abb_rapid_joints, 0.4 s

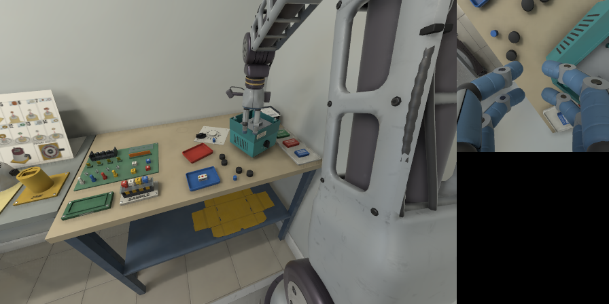R joints 11 16 105 1 59 17, 800 -90 186, 0 1 -100, 88 -47 -1, 20, tips 18 -18 146, 18 18 146, -18 18 146, -18 -18 146. Torso joints 319. Base. Head -19 39. Camera 321 162 503, 74 -26 -63, -33 -94 0
MoveAbsJ [10.7,16.2,104.7,0.6,59.4,17.2], vmax, fine, tool0;
g_MoveTo 20.3;
Set_thumb [18.3,-18.2,146.4];
Set_index [18.4,18.1,146.4];
Set_middle [-18.4,18.2,146.5];
Set_ring [-18.4,-18.2,146.2];
Set_torso [319.1];
Set_base [0.0,0.0,0.0];
Set_head [-19.1,38.8];

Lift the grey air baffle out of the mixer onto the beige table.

MoveAbsJ [16.0,27.0,88.0,-0.1,65.0,-30.7], vmax, fine, tool0;
g_MoveTo 20.6;
Set_thumb [18.3,-18.5,146.9];
Set_index [18.4,18.1,146.0];
Set_middle [-18.4,18.1,146.4];
Set_ring [-18.4,-18.0,146.1];
